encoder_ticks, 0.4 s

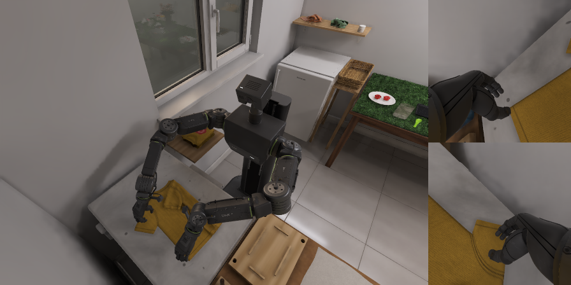R joints 104 25 -115 62 -85 59 -142, 674 -167 907, -21 0 -98, 98 1 -21, 30, tips 13 18 104, 18 61 106, 4 61 106, -11 61 102, -24 63 92. L joints 106 20 -112 73 77 -57 62, 672 78 926, 0 0 -100, -100 -1 0, 30, tips 13 -18 105, 17 -61 105, 4 -61 105, -10 -62 102, -24 -63 92. Torso joints 625. Base. Camera 791 364 1843, -52 -45 -72, -63 77 -3
3232,2330,744,2758,1077,2723,435,30,13,18,104,18,61,106,4,61,106,-11,61,102,-24,63,92,3249,2271,768,2879,2919,1402,2753,30,13,-18,105,17,-61,105,4,-61,105,-10,-62,102,-24,-63,92,625,0,0,2048

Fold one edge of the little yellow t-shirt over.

3222,2324,739,2745,1054,2691,447,20,13,22,105,18,55,106,4,55,106,-11,55,102,-24,58,92,3239,2272,765,2884,2908,1412,2758,21,13,-23,105,17,-57,105,4,-56,105,-10,-56,102,-24,-58,92,625,0,0,2048
